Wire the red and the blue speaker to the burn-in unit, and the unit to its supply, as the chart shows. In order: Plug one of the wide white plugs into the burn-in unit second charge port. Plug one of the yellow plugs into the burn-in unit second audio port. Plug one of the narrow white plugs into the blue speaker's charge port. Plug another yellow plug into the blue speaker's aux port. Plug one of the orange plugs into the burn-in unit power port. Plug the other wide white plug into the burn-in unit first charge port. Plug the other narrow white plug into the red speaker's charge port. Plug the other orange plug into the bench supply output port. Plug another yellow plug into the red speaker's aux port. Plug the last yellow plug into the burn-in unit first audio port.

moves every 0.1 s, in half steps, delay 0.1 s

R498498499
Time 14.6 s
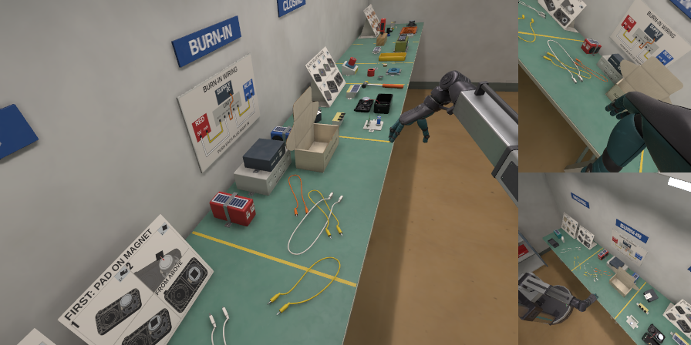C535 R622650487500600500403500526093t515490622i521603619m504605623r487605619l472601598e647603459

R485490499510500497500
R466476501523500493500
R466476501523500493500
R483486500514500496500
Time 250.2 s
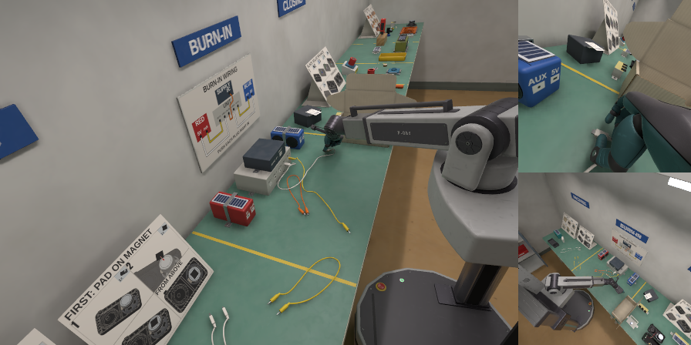C535 R559692553477596512546500589008t518529604i518567605m506536586r492531578l482532570e571636500

R501526498
R501520498
R499512497
R498506499
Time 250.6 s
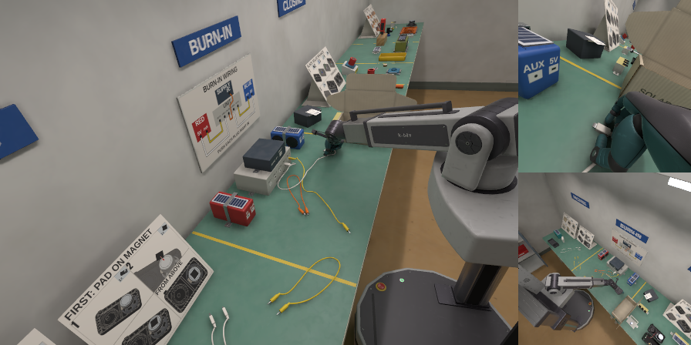C535 R559696553477596513547500588008t518529604i518567605m506536586r492531578l482532570e571639500

Rr499500499
hold
Rt499500499
R498504499
Rt500502500i500498500
R496504499t499505500i500495499
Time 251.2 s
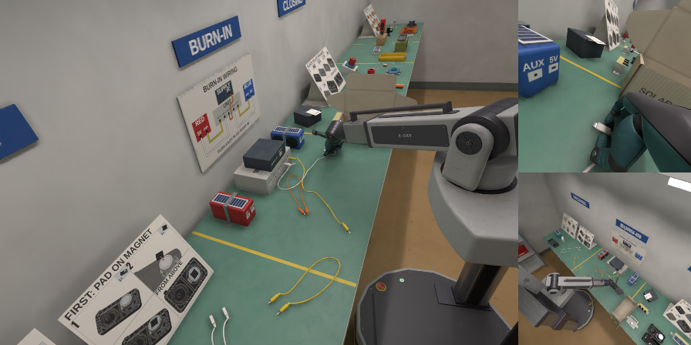C535 R559696553477596513547500588008t518529604i518567605m506536586r491531578l481532570e571640500

hold
R498504499t500504500i501495500
Ri501495500
Rt500503500i501495499
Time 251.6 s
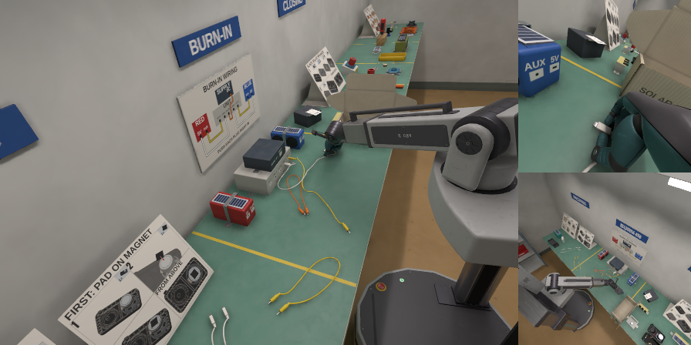C535 R559696553477596512547500588003t518531604i518562604m506536586r491531578l481532570e571640500

R499504502500500500500t500504499i501495498
Rt499505499i500495498
Rt500502499i500498499
Rt500505498i501496498m500499498r501499498l501500499
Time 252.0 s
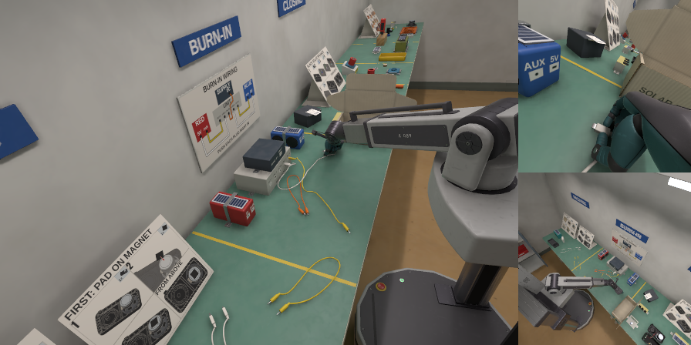C535 R559696553476596512547500589000t518533604i519557604m506536586r491531578l481532570e571640500

R497506501t500507496i501493495m500498496r501499496l502499496
Rt500508496i502492495m500498496
Rm500498496r500499496l502499496
R499506502m500498496r500499496l502499496
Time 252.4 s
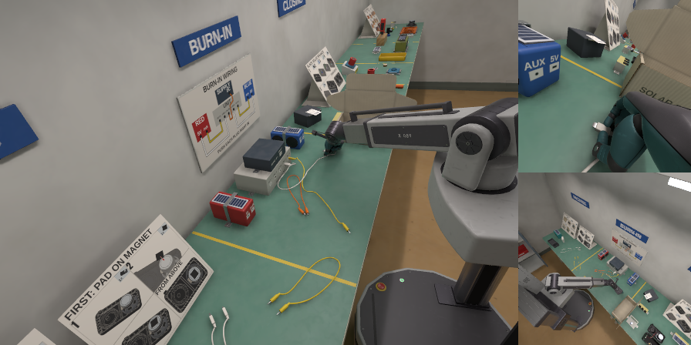C535 R559697552476596512547500589000t518535604i520557604m506534583r492530575l483531567e571640500

Rm500499496r500499496l501499496
Rm500499496r500499496l501499496
Ri500491495m500499496r500499496l501500497
Rm500499496r500499496l501500497
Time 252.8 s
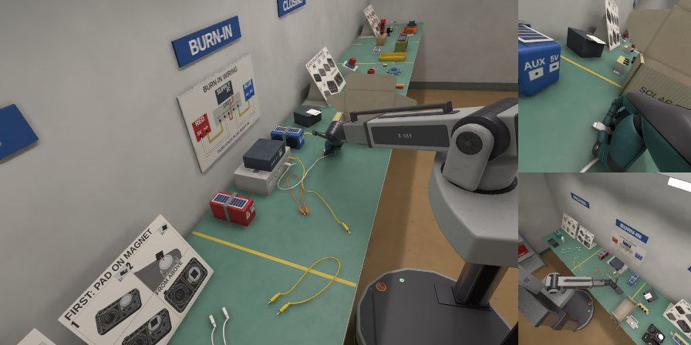C535 R559697552476596512546500589000t519535604i521558604m506533578r492529571l484530561e571640500

Rm501499496r500499496
Rt500509495i501489494r500500496l500501499
R499498502t501516490i503483488m500501498
R499488502t501521486i504479483m500501498l500501500
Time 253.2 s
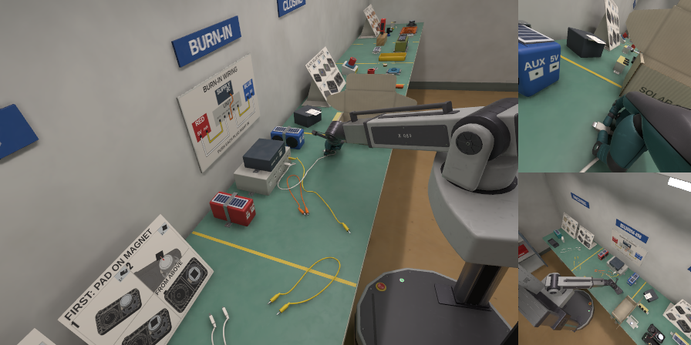C535 R559697552476596512546500589000t519535604i520558604m507532573r492528567l484530558e571640500

R497474503t501520486i504481485m500501498r500500497l500500499
R497462503t501516490i503485489m500500497r500500496l500500498
R495446509502502507500t500511493i502489493
R492438518506504515500t501510493
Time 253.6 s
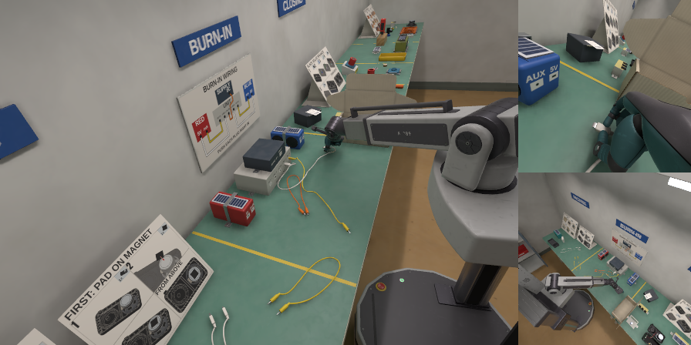C535 R559688554475596513547501588000t518535605i520557604m507532570r492529564l483531556e572633500

R481450542511504525500
R472472564514506532500t501511492i501488492l501500501
R463500565512506532500
R457522551509506524500t502514491i502486490
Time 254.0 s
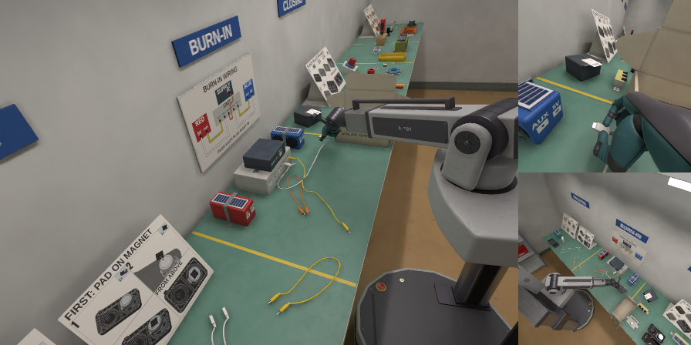C535 R553682565456587522550504586000t518535605i520557604m507532569r492529564l483531556e573631507

R461526533506504515500t502516489i503484488
R470522519t502518488i504482487
R484512509t501517488i504483487
R493504502t501512492i503487492l500501500
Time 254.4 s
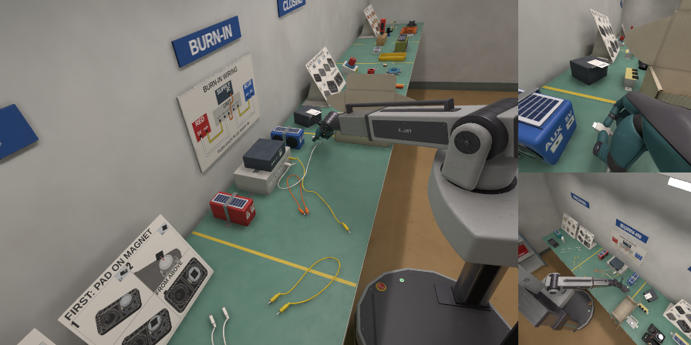C535 R546686570451584524551505586000t518535605i519557604m507532569r493529564l483531556e569636511

R498500499t500510493i502489493
Rl500500501
hold
hold
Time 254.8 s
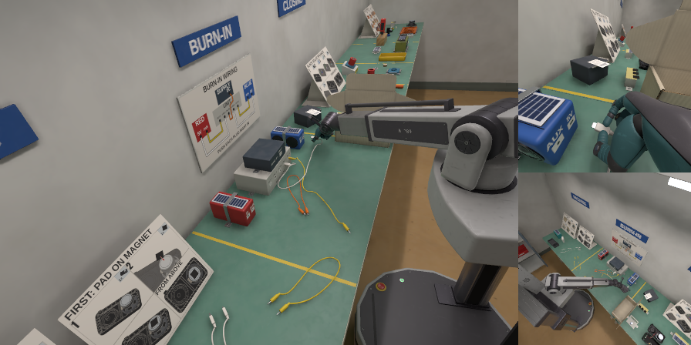C535 R546686570451584524551505586000t518535605i521557604m507532569r492529563l483531556e569636511

hold
hold
hold
R495500502497500497500
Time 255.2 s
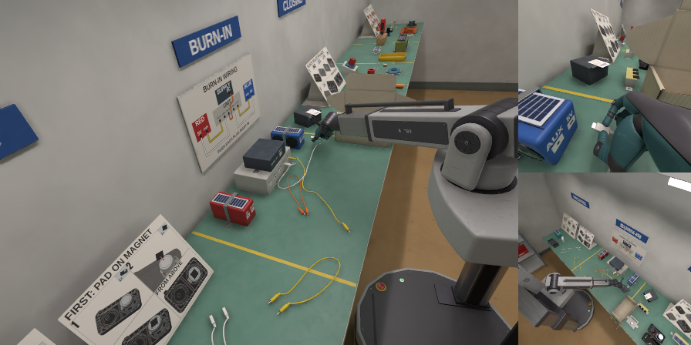C535 R546686570451584524551505586000t518535605i521557604m507532569r492529563l483531556e569636511

R490500503492502493500
R486500504485502488500
R485500507480502485500
R482500509474504483500t502511492i501487491
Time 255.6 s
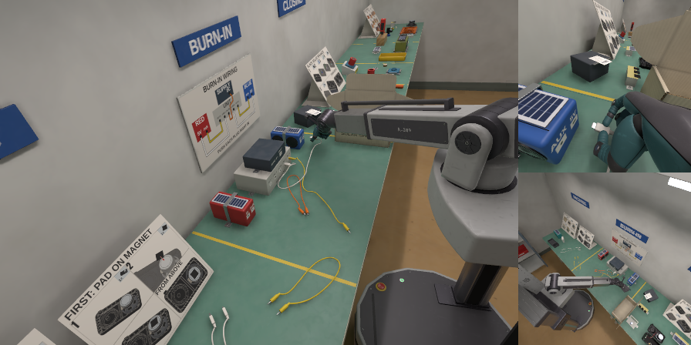C535 R544686571458589516553509584000t518535605i521557604m507532569r492529563l483531556e564633516

R478500507473504480500t502513491i501485490l501500501
R478498507475502481500t502516490i502484488
R483498507480502485500t502518488i504482486
R485498507488502492500t502520486i504481484
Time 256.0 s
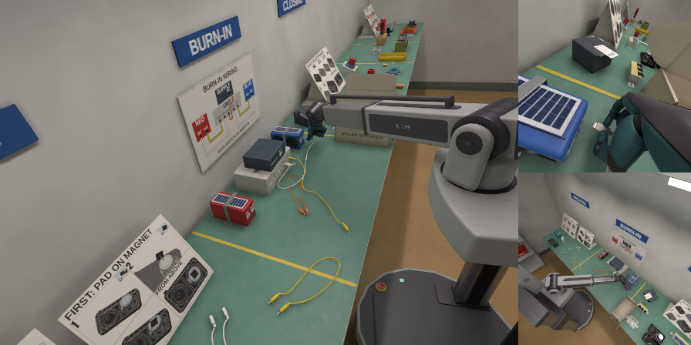C535 R541686572469595502557517581000t518536605i520557604m507532569r493529563l483531556e556629524

R485500506495502496500t501516489i503484488l501500500
R490500503t501511493i503488492r499500498l500500499
Rt501510494i502489493r499500499
Rl500500501
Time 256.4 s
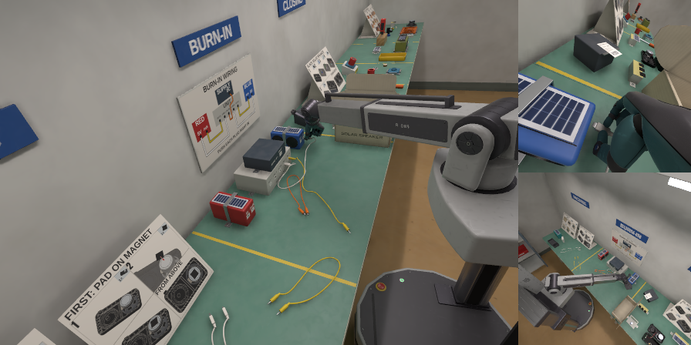C535 R539686573472596499558518579000t519535605i519557604m507532569r492529563l483531555e552628528

hold
hold
hold
hold
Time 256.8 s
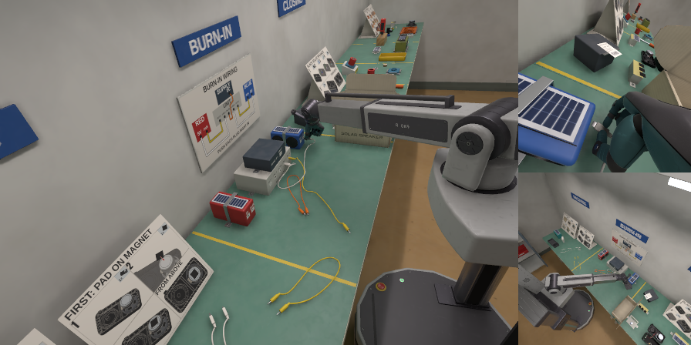C535 R539686573472596499558518579000t519535606i520556604m507532569r492529563l482531556e552628528

hold
Rt500511492l501500501
hold
hold
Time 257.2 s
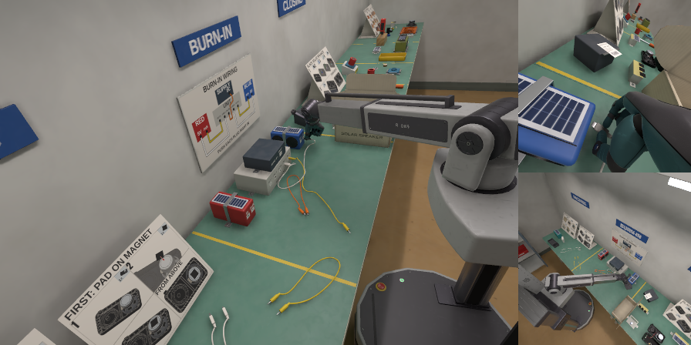C535 R539686573472596499558518579000t519535606i520555602m507532569r492529563l483531556e552628528

hold
R499500497t500512491i501492496
hold
R501502498
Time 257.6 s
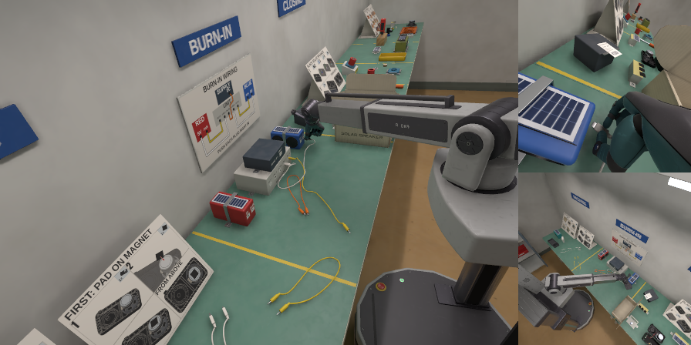C535 R540686573472596499558518579000t519535607i520554602m507532569r492529563l483531556e552628528

R513504494t500510491i501494497
R524506487t500509492i501495498
R528508480501498498500t500508492i501496498
R529510478502494494500
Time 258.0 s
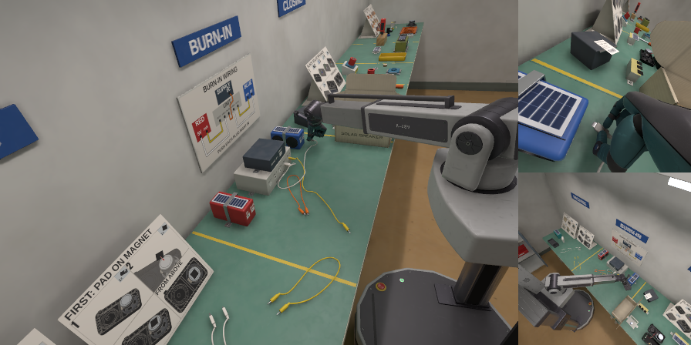C535 R544688570472596499557518580000t519535606i520555603m507532569r492529563l483531556e556629525

R527514471506490489500t499507493
R526516467509486486500t499506494
R526518462511486487500
R525516464511486487500t500507494i501492495
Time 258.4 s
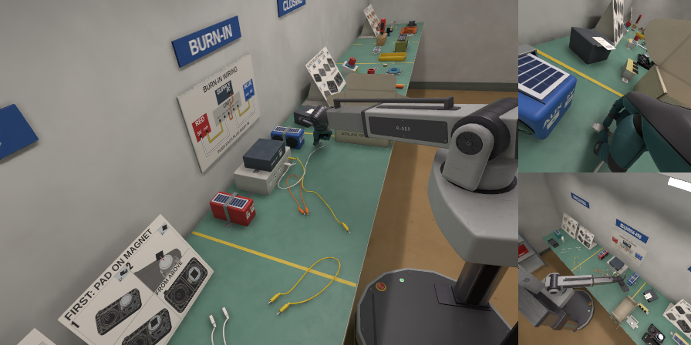C535 R550691564480598502551508586000t518536605i520557604m507532569r492529563l483531556e560633516

R522516467508488488500t500508494i501491495
R519514475508490490500t501509493i502490493
R517512482t501507494i502491494
R517510487t500504496i501493496
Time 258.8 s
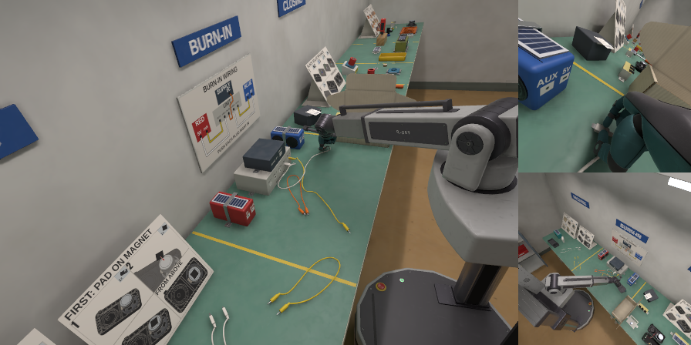C535 R555694558487599507545500589000t519537604i521557604m507532569r492529563l483531556e564637508

R517508489
R516508491
hold
Rt500505497i501492495
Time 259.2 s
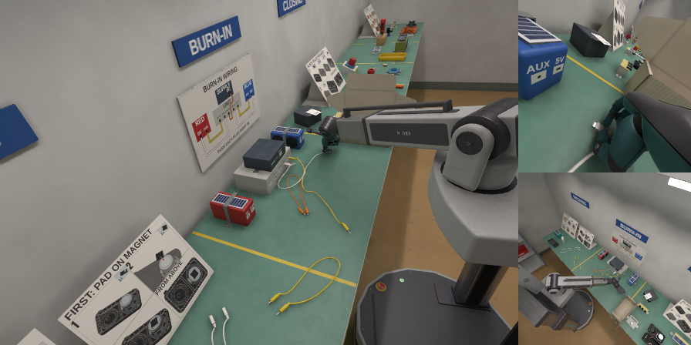C535 R558695556487599507545500589000t519536604i520557604m507532569r492529563l483531556e566637506

Rt500506496i501491494
Rt500507495i501490493
Rt500509495i502488493
Rt500510494i502487492
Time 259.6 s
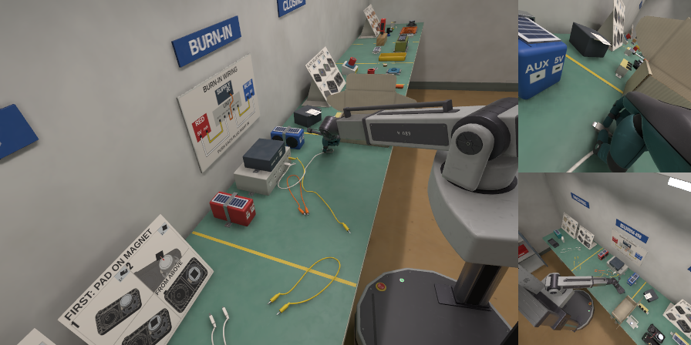C535 R558695556487599507545500589000t518536604i519557604m507532569r492529563l483531556e567637506

Rt500511493i503487491
hold
hold
hold
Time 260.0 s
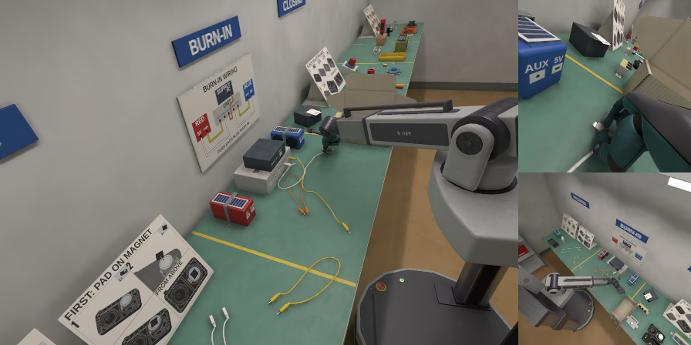C535 R558695556487599507545500589000t519536604i519557604m507532569r492529563l483531556e567637506

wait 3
R500506500
R500508500499500497500t500508495i502491494m500500503r500500502l501500503
R498510499493500485500t499500499i500501499m500501507r500499505l500500504
R496510499484500471500t498493501i498508501m499503512r500501509l500500510
R496508499483500469500t498492502i498510502m499504511
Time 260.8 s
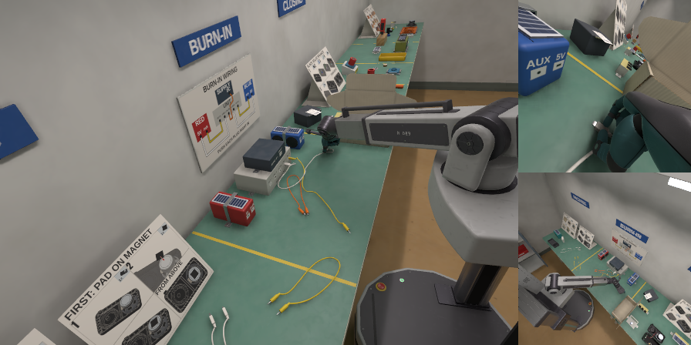C535 R559695556494600503545500589000t519536604i520558603m507533574r492528567l482531559e565637507

R499506497486500474500t499492502i497511504m500503506r500501505
R500502500489500477500t500497499i499505501m500501503r500501503l500501503
R498502499491500482500m500501502r499501503l500501502
R498502499495500490500l500501502
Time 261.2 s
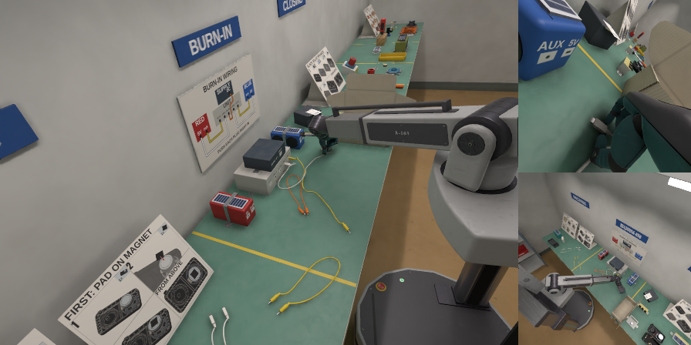C535 R559696556514599493545500589008t517529604i518567605m506536583r492530575l482531567e555638512

R498502499t500499499m500500502r500501502l500501502
Rr500501502l500501502
Rl500501502
Rm500500502l500500502
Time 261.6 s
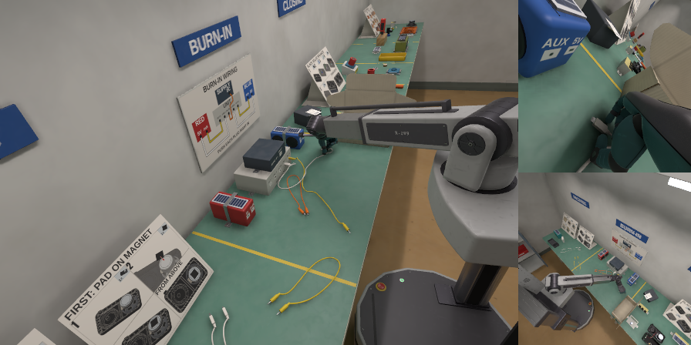C535 R560696555515599492545500589008t517528603i518567605m507536585r491531578l482532569e555638513

hold
R492502499504498499500t500499501i499501501
R487502500509496499500
R490504499i500500501
R494506500t501500501i500499500
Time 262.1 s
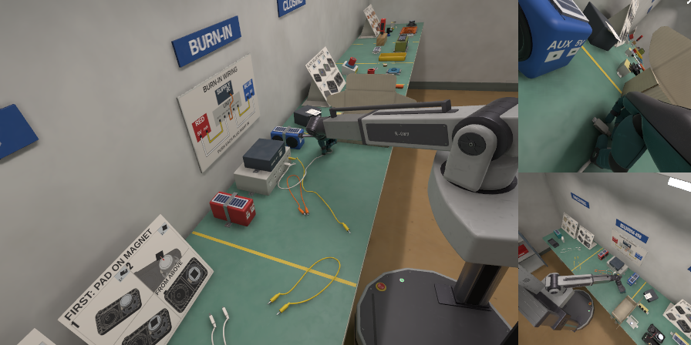C535 R558696556516599496543497590009t516529603i517568605m507536587r491531579l482532570e554639511

R496506501502500501500t501504501i501495500
R496504501i501495499
Ri501495499
Ri501495499
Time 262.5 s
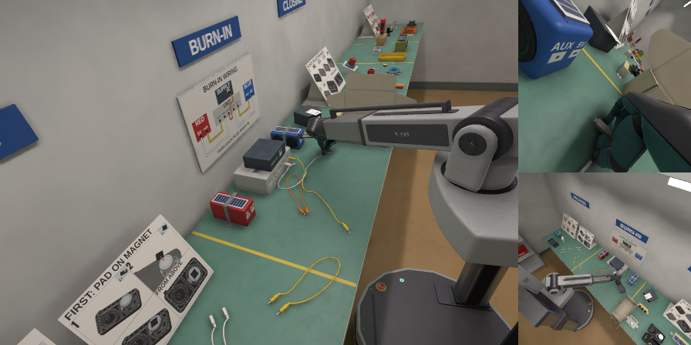C535 R558696555515599497543496590005t516530605i518564605m507536587r491531579l482532570e554639510

Rt502503499i500495499
Rt502503499i500495499
Rt502504499i501496499
Rt502505500i501496499
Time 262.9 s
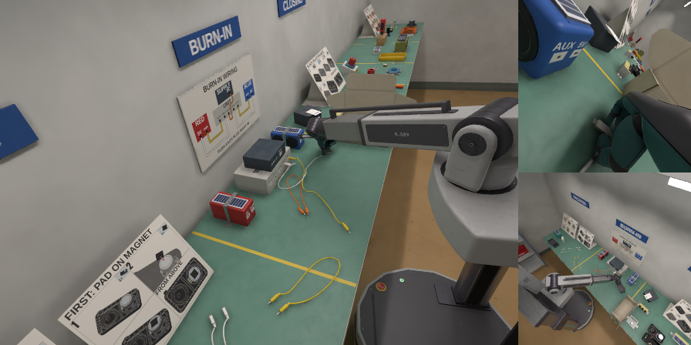C535 R558696555515599497543496590001t516531604i519558604m507536587r491531579l482532570e554639510

Rt502501499i500499500
Rt502504498i500497498m500499499r500500498l501500500
R499504502t502507496i501494496m500498496r500499496l501499497
Rt502509496i502492496l502499496
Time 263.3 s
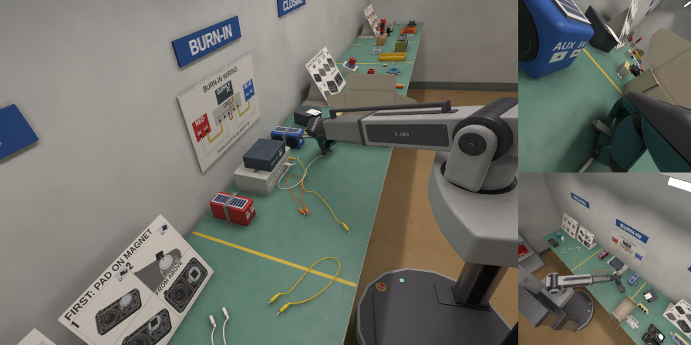C535 R558696555515599497543496590000t517533604i519557604m507536586r491531578l482532570e554639510

Rm500498496r500499496
Rm500498496r500499496l502500496
Ri500492495m500498496r500499496l501499496
Rt501507496m500499496r500499496l501499496
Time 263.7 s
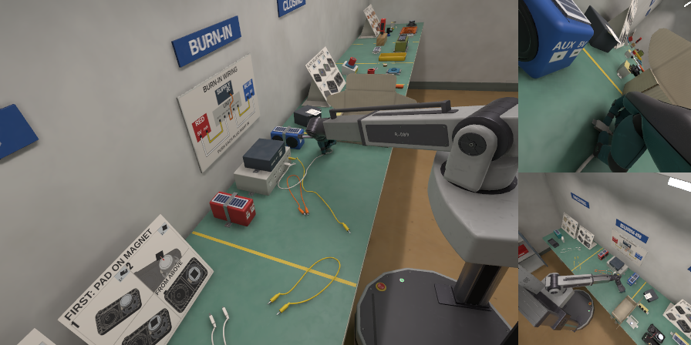C535 R558696555515599497543496590000t517535604i521557604m507534582r492530574l483531565e554639510

Rm500499496r500499496l501499496
Rm500499496r500499496
Rm500499496r500499496l500500498
R499504502505498510500m500499496r500499496
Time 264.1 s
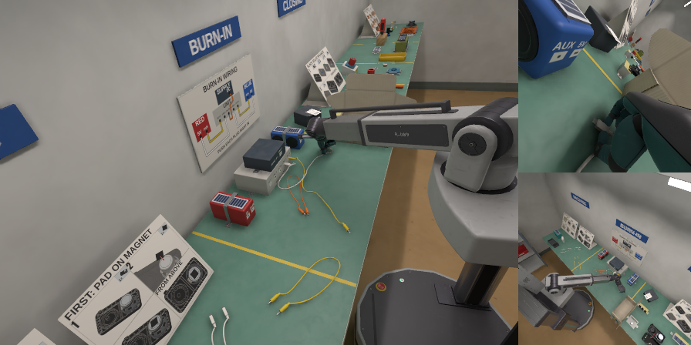C535 R558696555515599497543496590000t517535604i519558604m507532576r492528569l484530559e554639510

R499504502510498520500
R499502502514500528500m500500497r500500496l500501499
R499502502514500532500
R499504502516498533500
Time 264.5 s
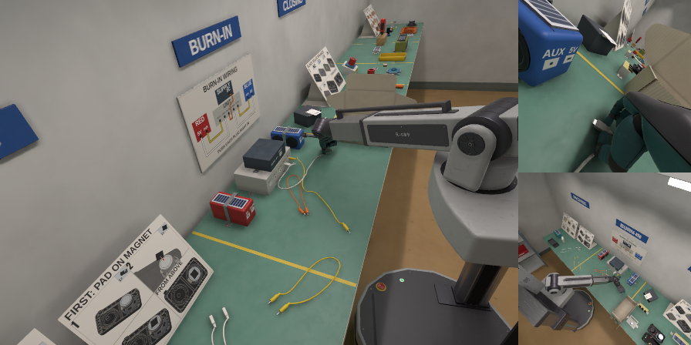C535 R557696556496600505543497590000t517535604i519558604m507531572r492528566l483530557e562639506

R499504502516498533500m500501498r500501497l501501500
R499504502516498533500
R499502502515500530500
R499502502512500525500
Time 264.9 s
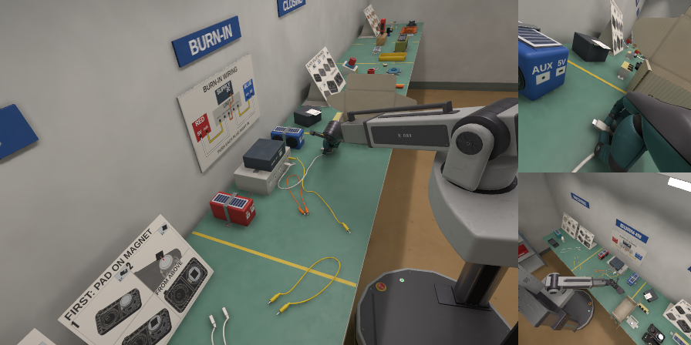C535 R557696556473595516543497590000t517536604i519558604m507532570r492529564l483531556e572641501

R497504501508500520500
R497504501505500510500
hold
hold
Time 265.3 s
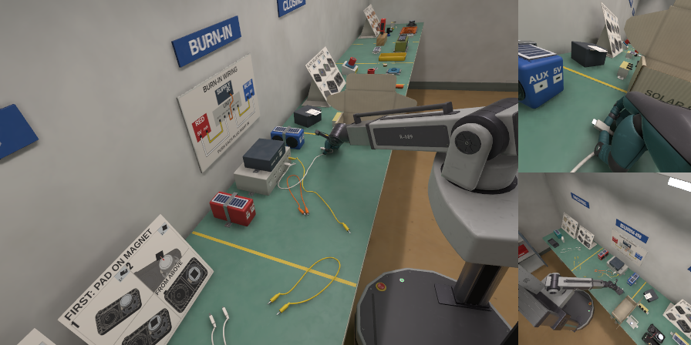C535 R557696556465592520543497590000t517536604i519558604m507532570r492529564l483531556e575642499

hold
hold
hold
hold
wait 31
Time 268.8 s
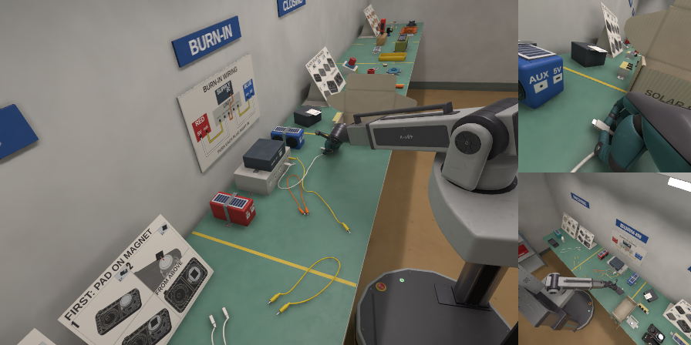C535 R557696556465592520543497590000t517536604i519558604m507532570r492529564l483531556e575643499

hold
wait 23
R497502501505500510500
R497504501508500520500
R497504501510500520500
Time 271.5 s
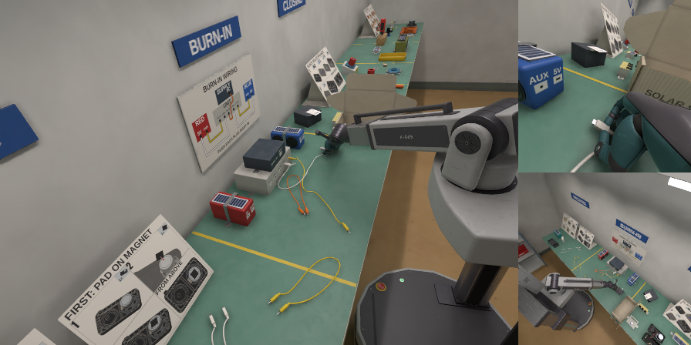C535 R556696556462590521543497590000t517536604i519558604m507532570r492529564l483531556e576643499

R497504501509500518500
R497504501507500511500
R497504501502500505500
hold
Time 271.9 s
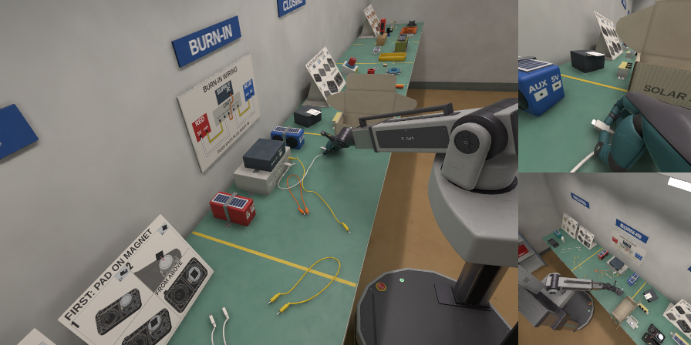C535 R556696556451583526543497590000t517536604i519558604m507532570r492529564l483531556e580646497

hold
hold
hold
hold
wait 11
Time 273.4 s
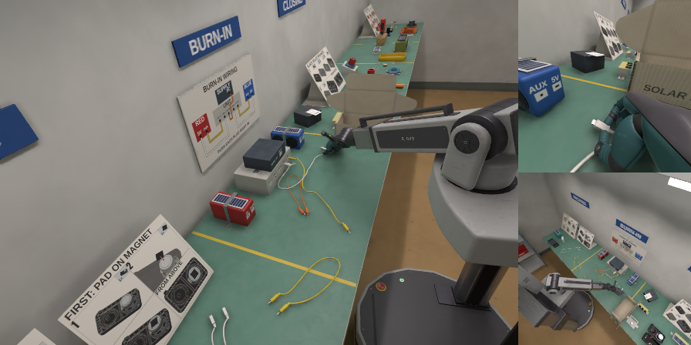C535 R556696556451583526543497590000t517536604i519558604m507532570r492529564l483531556e580646497

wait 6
R497502501
R497494501t502510494i503487492m500500501r499500499l500500502
R497484503t503515491i504482488
R497468501t502516490i504482487
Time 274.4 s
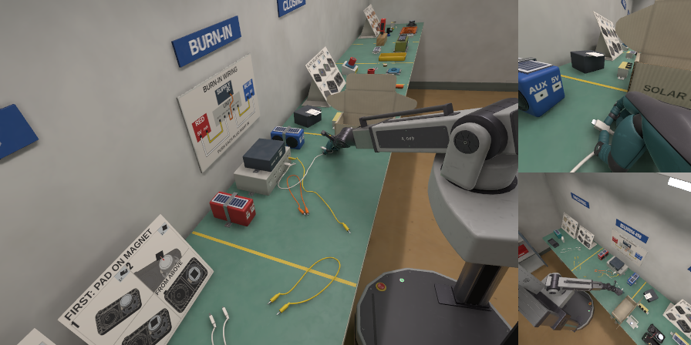C535 R556695556451583526543497590000t517536604i519558604m507532570r492529564l483531557e580645497

R498454499l501500501
R498440499t503516490m500500499r500500498l501500500
R497434501
R497440501
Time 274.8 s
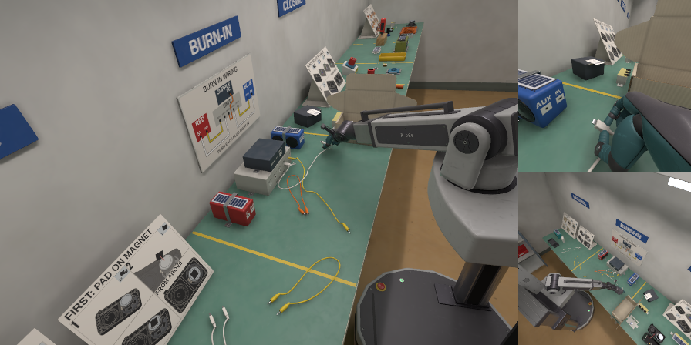C535 R556684556451583526543497590000t517536604i519558604m507532570r492529564l483531557e581634496

R498456499
R498478499
hold
R497500501
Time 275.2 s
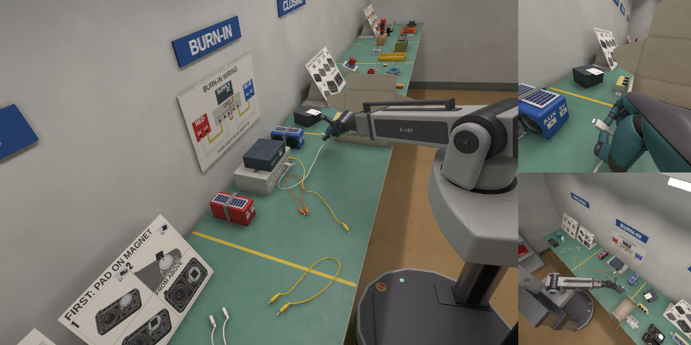C535 R556676556451583526543497590000t517536604i519558604m507532570r492529564l483531556e581629496

hold
hold
R495506513499502497500
R492512529495504496500
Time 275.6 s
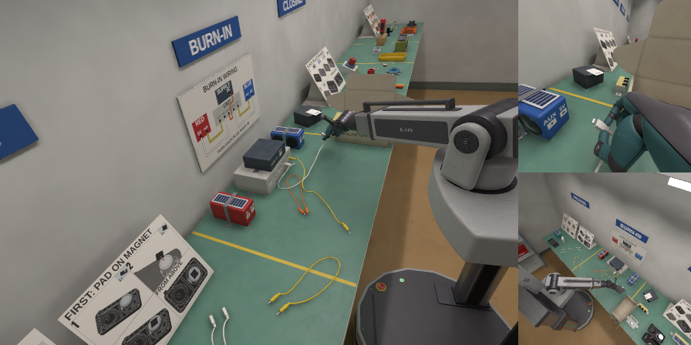C535 R556677557452584526543497590000t517536604i519558604m507532570r492529564l483531556e580630497

R486518542491506497500
R478524545489508496500
R471528541489506494500
R468528531491506495500
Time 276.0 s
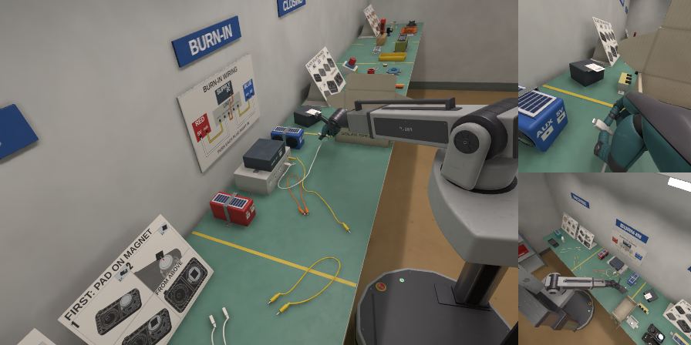C535 R552682566455587521547503588000t517536604i519558604m507532570r492529564l483531556e574632508

R470524519
R477518511
R487510506
hold
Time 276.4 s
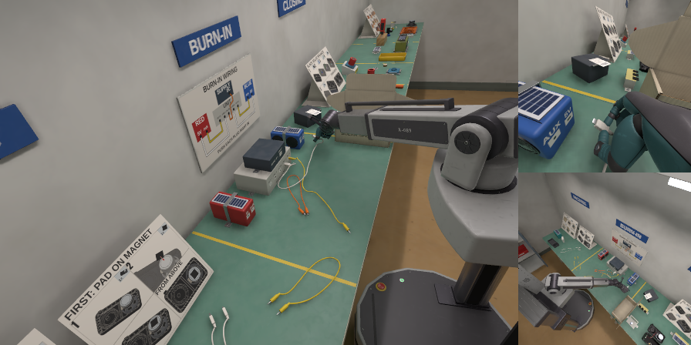C535 R548686569456588521549504587000t517536604i519558604m507532570r492529564l483531556e569634512

R498500499
hold
R498500499499500497500
R496500501498500493500
R493500502496500488500
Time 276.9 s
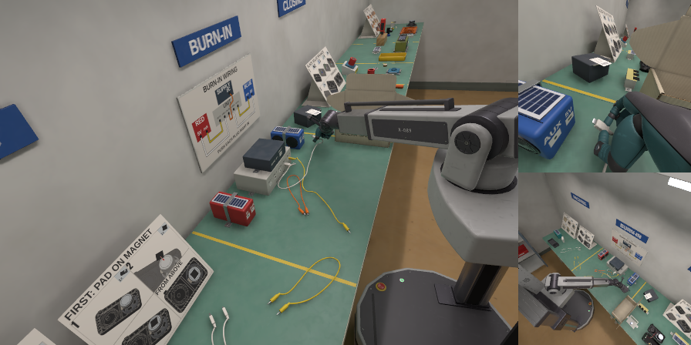C535 R547686570458589520549503587000t517536604i519558604m507532570r492529564l483531556e568635512

R492500504491502482500
R490500505489502477500t502516489
R486500504489502471500
R485502506486502466500
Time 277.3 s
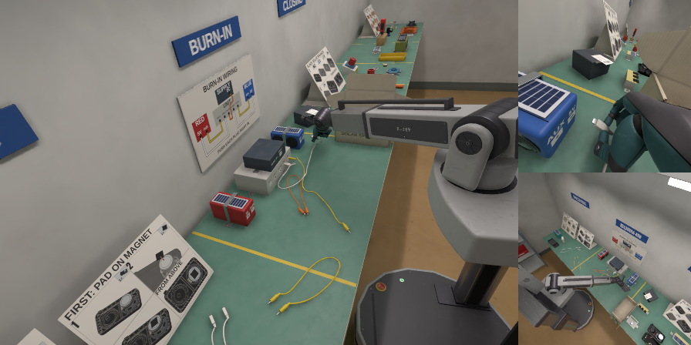C535 R546686570474596514551501586000t517536604i519558604m507532570r492529564l483531556e559632516

R485502506486502466500
R485502506486502468500
R488502504486502472500
R488502504491500478500
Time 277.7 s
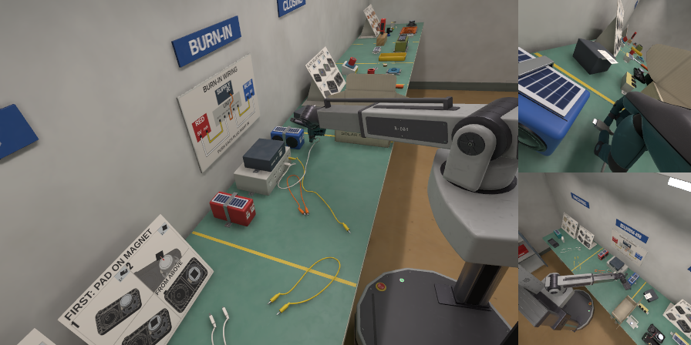C535 R545687571495600505552499586000t517537604i519558604m507532570r492529564l483531556e550631521

R488502504494500485500
R487500506
R490500505499500497500
hold
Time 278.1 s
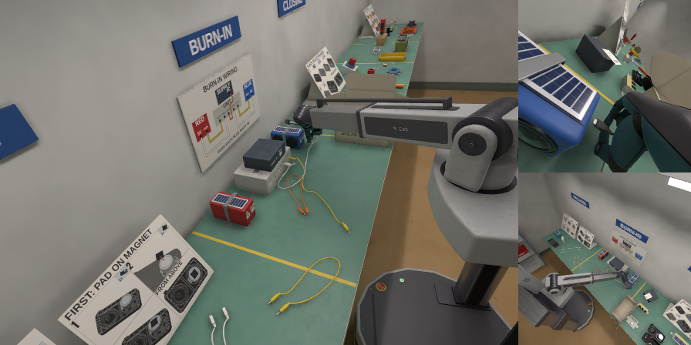C535 R543687572504600501552497586000t517537604i519558604m507532570r492529564l483531556e542631525

hold
hold
hold
R493500502502500501500
R489500502
